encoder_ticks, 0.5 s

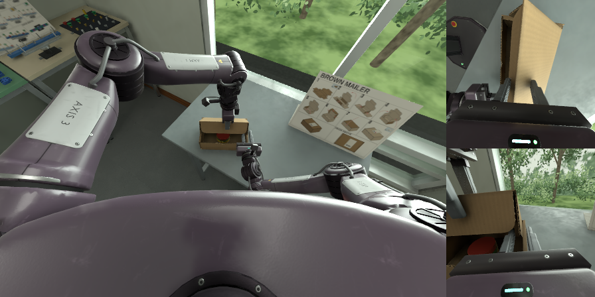R joints 35 28 -110 82 81 -36 -134, 517 -117 105, 99 0 -13, 0 -100 0, 24. L joints 94 -1 -116 65 -67 13 68, 536 -20 167, 2 0 -100, 100 0 2, 42. Torso joints 821. Base. Head 0 63. Camera 118 -1 731, 45 0 -89, 0 -100 0
2446,2368,793,2977,2970,1640,526,24,3116,2034,723,2789,1289,2195,2824,42,821,0,0,2048,2048,2766

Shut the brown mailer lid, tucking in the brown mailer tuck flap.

2302,2428,921,3055,3002,1778,528,24,3111,2030,720,2780,1291,2199,2820,40,822,0,0,2048,2049,2765
